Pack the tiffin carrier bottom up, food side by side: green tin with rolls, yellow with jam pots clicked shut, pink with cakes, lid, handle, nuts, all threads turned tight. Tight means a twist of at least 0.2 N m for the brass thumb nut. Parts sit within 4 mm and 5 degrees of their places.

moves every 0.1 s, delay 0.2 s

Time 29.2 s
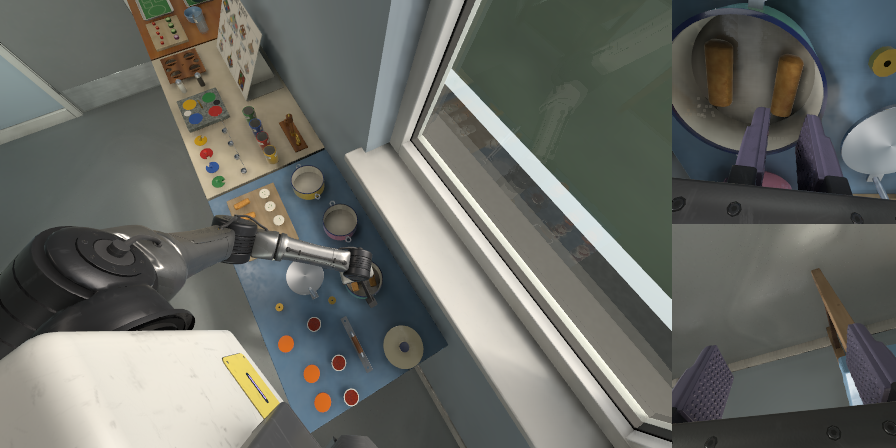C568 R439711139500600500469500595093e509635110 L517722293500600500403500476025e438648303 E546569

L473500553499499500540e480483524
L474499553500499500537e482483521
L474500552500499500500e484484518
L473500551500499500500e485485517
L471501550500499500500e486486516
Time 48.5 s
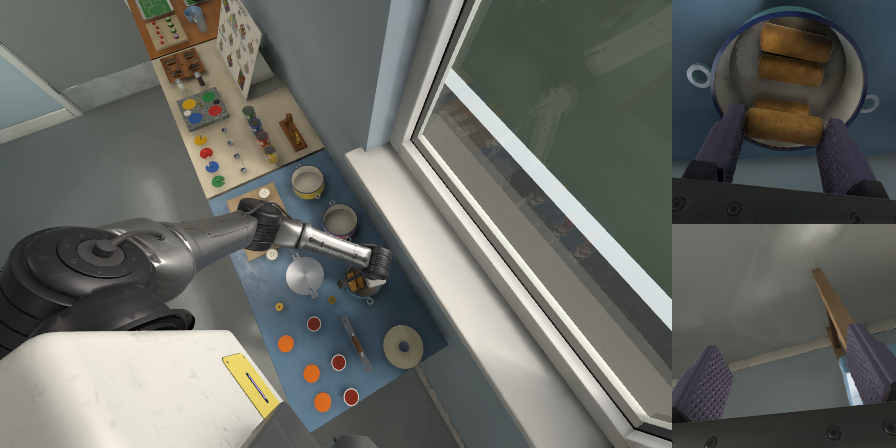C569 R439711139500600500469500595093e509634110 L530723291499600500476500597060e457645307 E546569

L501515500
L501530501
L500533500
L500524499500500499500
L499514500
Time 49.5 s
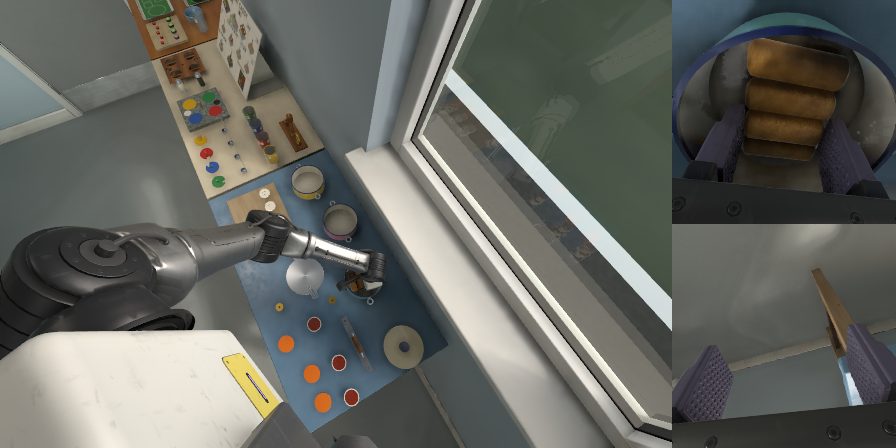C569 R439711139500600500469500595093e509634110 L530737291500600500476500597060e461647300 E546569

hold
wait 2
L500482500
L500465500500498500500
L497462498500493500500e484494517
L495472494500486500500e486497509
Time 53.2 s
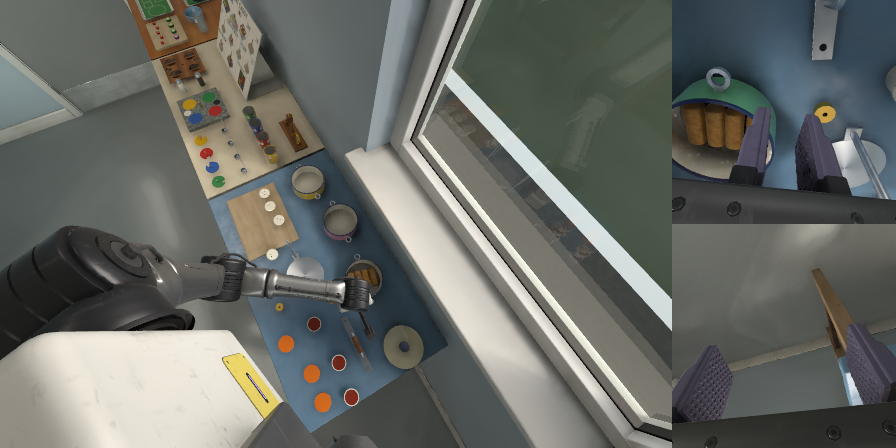C569 R439711139500600500469500595093e509634110 L515723273500600500403500476024e435657281 E546569

L493516525
L496518514
L499519504
L500517501
L500511500
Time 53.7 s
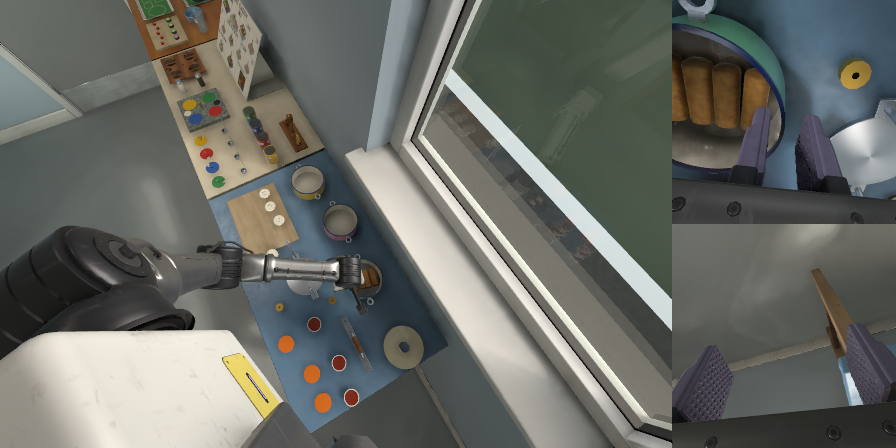C568 R439711139500600500469500595093e509634110 L511732286500600500403500476024e435656284 E546569

hold
hold
L500500499500500500476
hold
hold
hold
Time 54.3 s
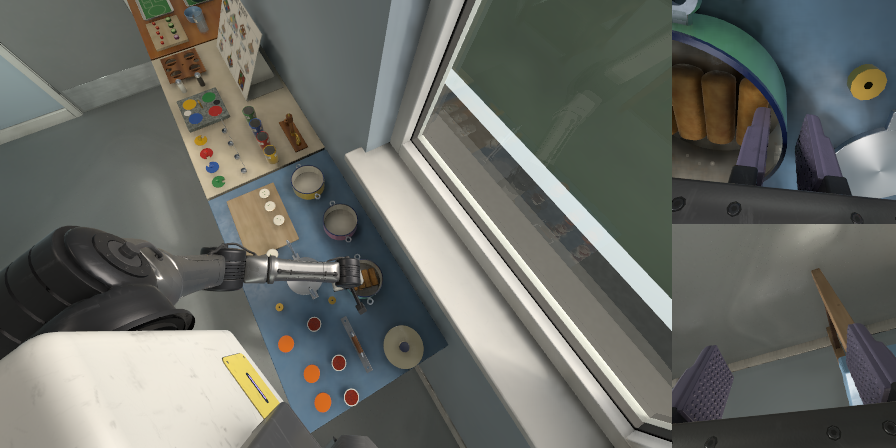C569 R439711139500600500469500595093e509634110 L511735286500600500403500476024e436656284 E546569

hold
hold
hold
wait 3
L500482500e494498507
L500463500e487496511
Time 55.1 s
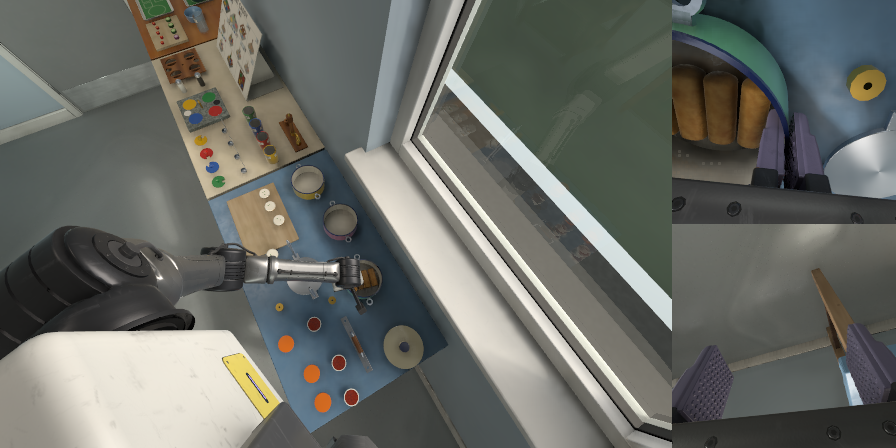C569 R439711139500600500469500595093e509634110 L511735286500600500403500476005e436656284 E546569

L498450502501499500500e483495512
L495446501500498500500
L493444500500497500500
L492444501500497500500
L492445501500496500500e488495509
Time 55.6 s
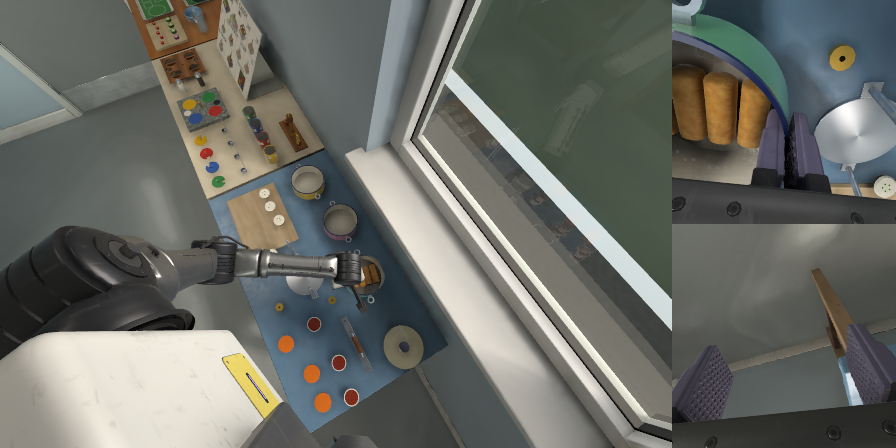C568 R439711139500600500469500595093e509634110 L509714286500600500403500474005e428654289 E546569

L490446501500496499500e489495510
L484448501500496499500e485494508
L475453501500495500500e479493506
L463463501500495500500
L454474501501495500500
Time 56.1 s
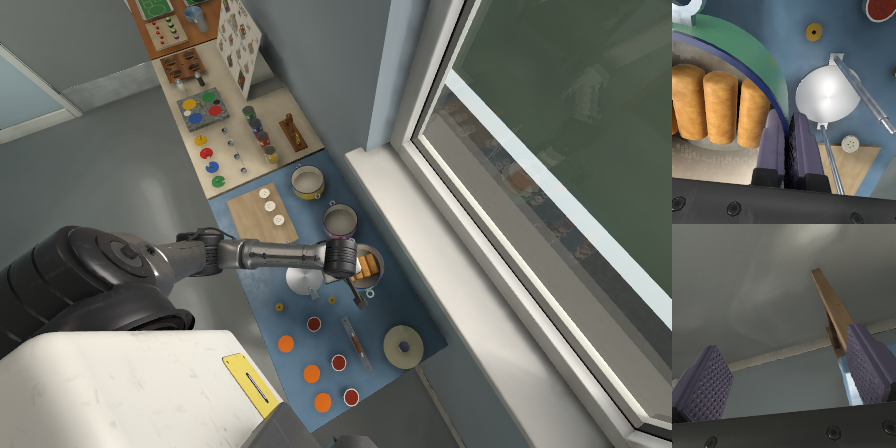C569 R439711139500600500469500595093e509634110 L503687286500600500405500468005e421651293 E546569

L447486502501496500500
L446495502500496500500
L446503502500496500500
L448508501500496500500e445464501
L457513501500497500500e456467501
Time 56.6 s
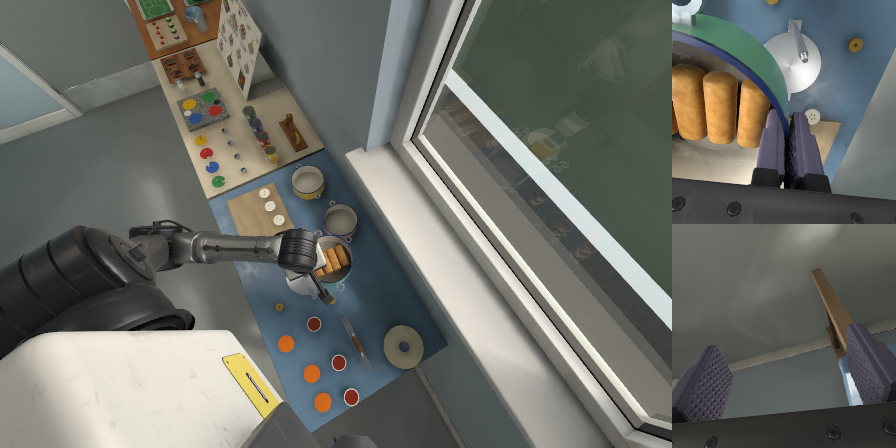C569 R439711139500600500469500595093e509634110 L478678287500600500408500460005e394640293 E546569

L468515501500497500500e469474499
L483511501e484486498
L494504500e494495500
hold
L501499500501500499500
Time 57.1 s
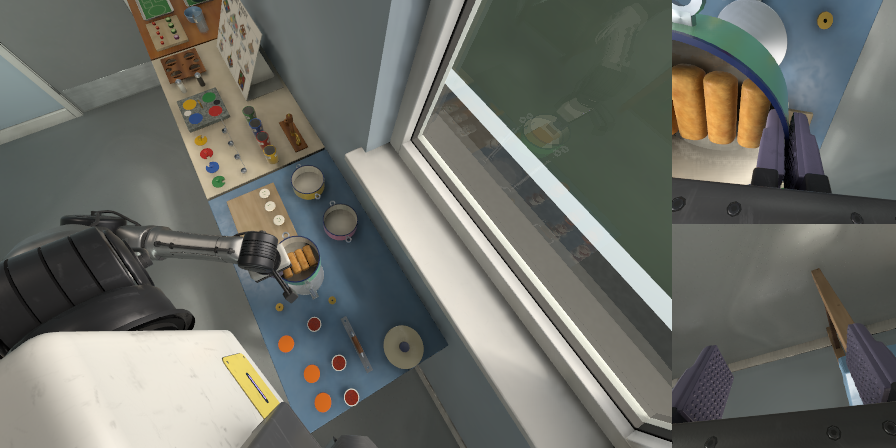C569 R439711139500600500469500595093e509635110 L461684288500600500410499455005e380629293 E546569

L500499500
hold
hold
hold
L500513501500500499500
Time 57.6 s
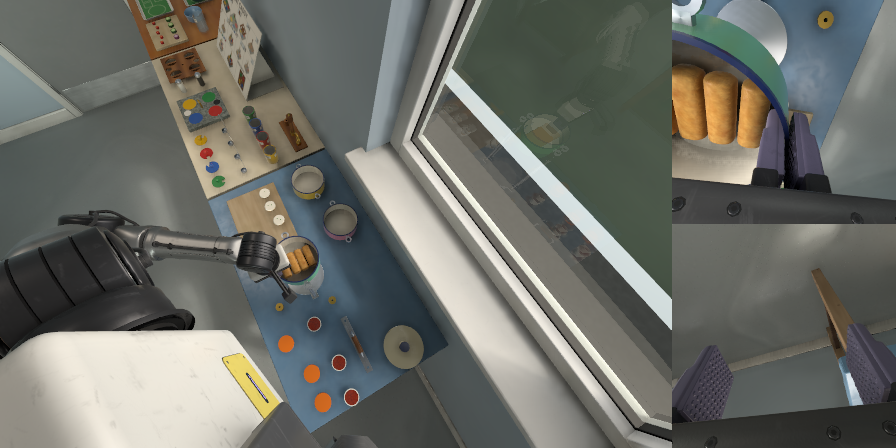C569 R439711139500600500469500595093e509634110 L461684288500600500410500455005e380629293 E546569

L501527501
L501533500
L501528500
L500521500
L500514500
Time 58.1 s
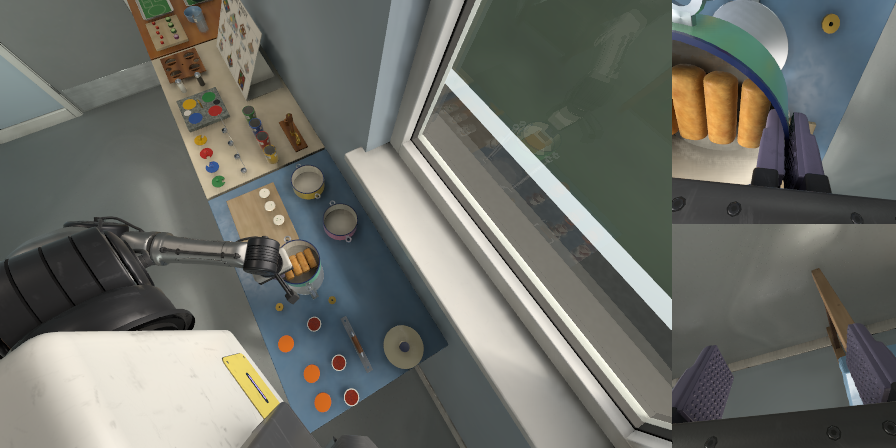C569 R439711139500600500469500595093e509634110 L461696288500600500411500455005e381632290 E546569

L500507500
hold
hold
hold
L500518500
L500536500e508509495
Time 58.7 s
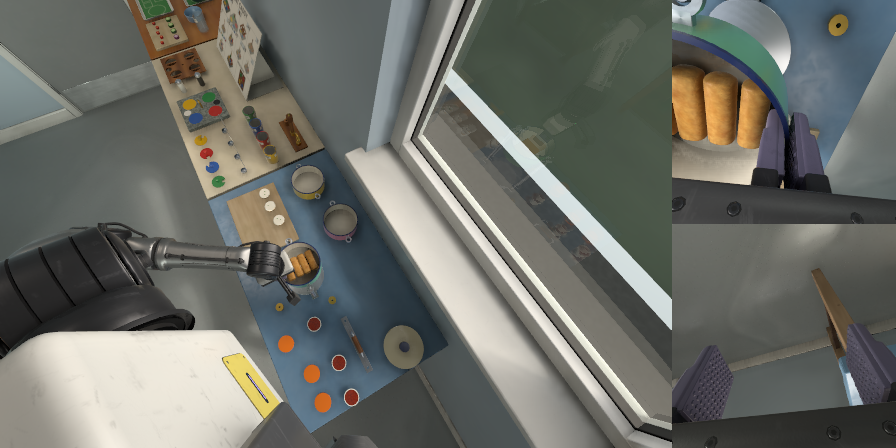C569 R439711139500600500469500595093e509634110 L461700288501600502411502455005e382633288 E546569

L500548498e512512493
L500551499497500500500
L500556497
L497562494
L503501497500500499500
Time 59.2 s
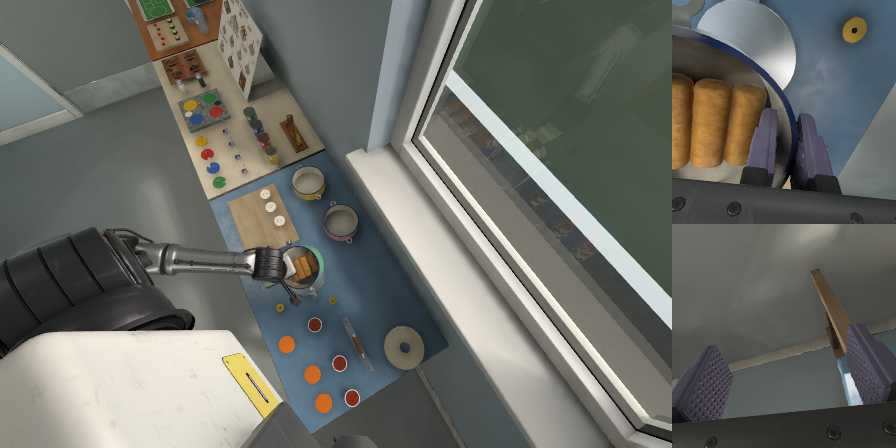C568 R439712140500600500469500595093e509634110 L463713290506600503410507456018e384636285 E546569

hold
hold
hold
hold
L501508497
